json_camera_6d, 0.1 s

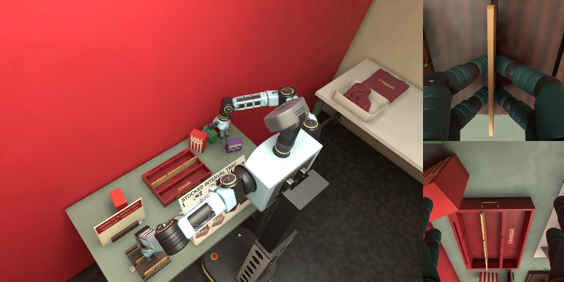R 28 -27 1756, -25 71 66, 64 63 -43, 112, tips 19 -66 131, 19 66 131, -19 66 131, -19 -66 131. L -297 533 1473, -9 62 78, -65 -63 43, 0, tips 19 6 130, 19 -8 130, -19 -8 131, -19 6 131. Base. Camera 1548, 9 -62 -78
{"right": {"position": [0.028, -0.027, 1.756], "rotation": [0.724, -0.320, 0.612, 0.645, 0.630, -0.433], "gripper": 0.112, "thumb": [0.019, -0.066, 0.131], "index": [0.019, 0.066, 0.131], "middle": [-0.019, 0.066, 0.131], "ring": [-0.019, -0.066, 0.131]}, "left": {"position": [-0.297, 0.533, 1.473], "rotation": [-0.759, 0.468, -0.454, -0.646, -0.632, 0.428], "gripper": 0.000, "thumb": [0.019, 0.006, 0.130], "index": [0.019, -0.008, 0.130], "middle": [-0.019, -0.008, 0.131], "ring": [-0.019, 0.006, 0.131]}, "base": [0.000, 0.000, 0.000]}

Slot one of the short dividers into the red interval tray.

{"right": {"position": [0.028, -0.027, 1.756], "rotation": [0.724, -0.320, 0.612, 0.645, 0.630, -0.433], "gripper": 0.112, "thumb": [0.019, -0.066, 0.131], "index": [0.019, 0.066, 0.131], "middle": [-0.019, 0.066, 0.131], "ring": [-0.019, -0.066, 0.131]}, "left": {"position": [-0.297, 0.531, 1.471], "rotation": [-0.758, 0.468, -0.455, -0.647, -0.631, 0.428], "gripper": 0.000, "thumb": [0.019, -0.023, 0.109], "index": [0.019, 0.033, 0.095], "middle": [-0.019, 0.034, 0.094], "ring": [-0.019, -0.034, 0.095]}, "base": [0.000, 0.000, 0.000]}
